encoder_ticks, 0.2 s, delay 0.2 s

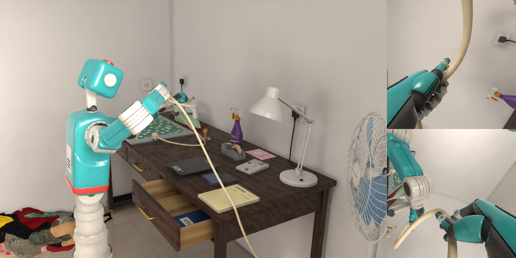R joints 171 60 -135 122 -2 12 77, 336 -62 562, 82 42 -39, -23 87 44, 0, tips 29 31 77, 14 26 80, 2 17 75, -7 28 37, -14 28 33. L joints 72 11 -38 94 -18 -75 27, 511 86 479, 77 36 -53, -61 13 -78, 0, tips 40 -65 52, 15 -31 38, 3 -29 35, -8 -28 31, -19 -28 30. Torso joints 308. Camera -281 -1344 832, 48 83 -28, 87 -50 0
3997,2727,516,3433,2025,2187,2924,0,29,31,77,14,26,80,2,17,75,-7,28,37,-14,28,33,2862,2176,1612,3122,1839,1198,2353,0,40,-65,52,15,-31,38,3,-29,35,-8,-28,31,-19,-28,30,308

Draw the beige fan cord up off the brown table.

4003,2877,591,3424,1357,2269,3615,0,15,46,70,11,19,76,2,17,75,-7,28,37,-14,28,33,2887,2137,1557,3144,1888,1152,2482,0,42,-64,53,15,-33,36,3,-31,34,-8,-31,31,-20,-29,30,309
